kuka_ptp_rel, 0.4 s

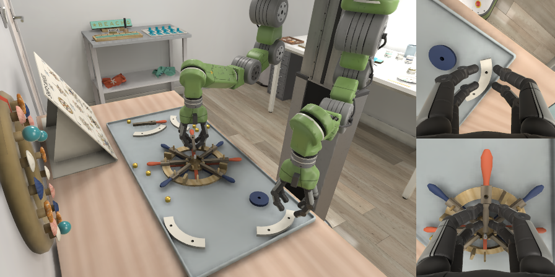R joints -20 -16 80 44 127 139 -12, 477 -52 58, 0 0 -100, -93 36 0, 7, tips 18 -10 147, 18 12 146, -18 11 146, -18 -12 146. L joints 26 -33 75 74 113 156 28, 386 345 56, 0 0 -100, -50 86 0, 25, tips 19 20 146, 18 -20 146, -18 -21 147, -18 20 147. Torso joints 665. Base. Camera 881 723 630, -43 -72 -54, -87 50 3

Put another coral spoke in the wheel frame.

R: PTP_REL {A1 0.00, A2 0.39, A3 -3.86, A4 1.69, A5 2.39, A6 -3.35, A7 2.39}
R: GRIP(0.0)
L: GRIP(24.4)
